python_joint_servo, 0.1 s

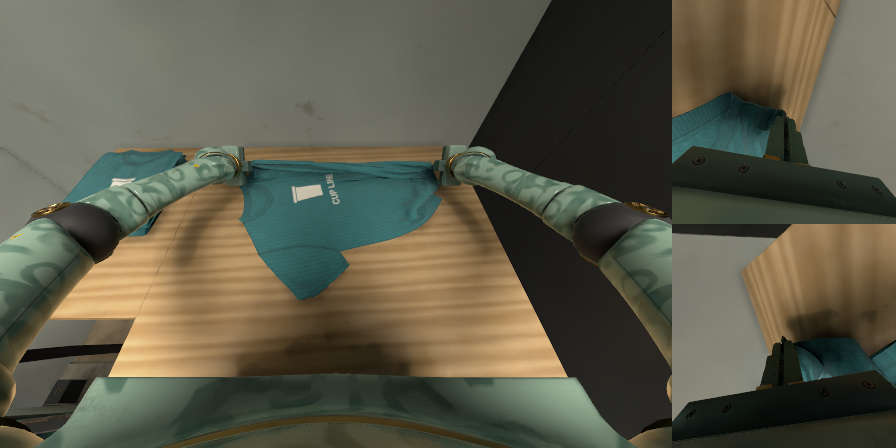R joints 70 35 -82 53 49 -30 -38, 738 -340 62, 77 -1 -64, -64 1 -77, 3. L joints 69 31 -79 53 45 -35 -34, 740 300 58, 76 0 -65, 65 -1 76, 4. Torso joints 319. Base. Head 0 55. Camera 146 0 564, 57 0 -82, 0 -100 0
right.servo_j([1.229, 0.612, -1.423, 0.923, 0.861, -0.526, -0.659])
right.gripper.move(0.003)
left.servo_j([1.207, 0.541, -1.377, 0.928, 0.786, -0.605, -0.594])
left.gripper.move(0.004)
torso.move(0.319)
base.move(0.000, 0.000, 0.000)
head.move(0.001, 0.958)

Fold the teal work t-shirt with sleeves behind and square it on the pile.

right.servo_j([1.228, 0.613, -1.422, 0.924, 0.862, -0.527, -0.660])
right.gripper.move(0.000)
left.servo_j([1.206, 0.541, -1.375, 0.931, 0.777, -0.609, -0.585])
left.gripper.move(0.000)
